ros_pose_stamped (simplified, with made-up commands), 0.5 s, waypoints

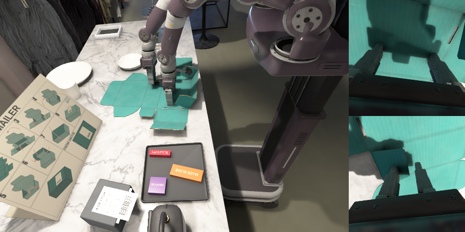R 574 -65 42, 1 23 -97, 2 97 23, 34. L 467 27 15, 0 0 -100, 2 100 0, 94. Base. Camera 325 761 663, 13 -68 -73, -99 -10 -8
right_pose: {position: {x: 0.5741, y: -0.0654, z: 0.0424}, orientation: {x: 0.011, y: 0.993, z: 0.115, w: 0.006}}
right_gripper: {position: 0.0341}
left_pose: {position: {x: 0.4670, y: 0.0265, z: 0.0148}, orientation: {x: 0.011, y: 1.000, z: 0.000, w: 0.001}}
left_gripper: {position: 0.0939}
base: {forward: 0.0000, left: 0.0000, turn_left: 0.000}

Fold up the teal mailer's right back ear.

right_pose: {position: {x: 0.5742, y: -0.1103, z: 0.0404}, orientation: {x: 0.011, y: 1.000, z: 0.009, w: 0.000}}
right_gripper: {position: 0.0391}
left_pose: {position: {x: 0.4858, y: 0.0341, z: 0.0533}, orientation: {x: 0.012, y: 1.000, z: -0.002, w: 0.002}}
left_gripper: {position: 0.0940}
base: {forward: 0.0001, left: 0.0001, turn_left: 0.000}
